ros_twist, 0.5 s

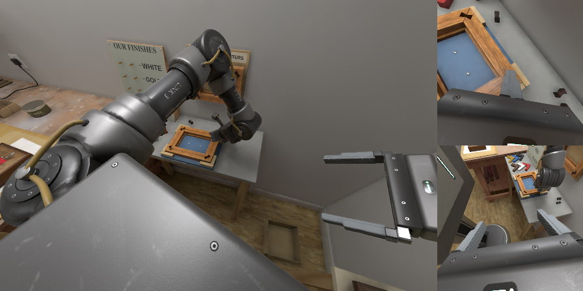R 324 -77 343, -8 79 -61, 97 20 14, 110. L 535 339 56, 33 61 -72, 89 -46 1, 0. Camera 109 39 610, 52 35 -78, 55 -83 0

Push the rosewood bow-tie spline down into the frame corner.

right_twist: {linear: {x: 0.000, y: 0.000, z: 0.000}, angular: {x: 0.00, y: 0.00, z: 0.00}}
right_gripper: {position: 0.110}
left_twist: {linear: {x: 0.017, y: -0.023, z: 0.047}, angular: {x: 0.01, y: 0.00, z: -0.17}}
left_gripper: {position: 0.028}
